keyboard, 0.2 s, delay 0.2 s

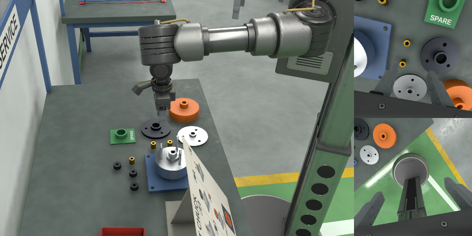R 235 547 1346, 0 100 0, 29 0 96, 110. L -26 843 1093, 1 100 -1, -15 1 99, 51. Base. Camera 957, 2 61 79, 100 -3 0

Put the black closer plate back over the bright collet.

L> a6 f23 w23
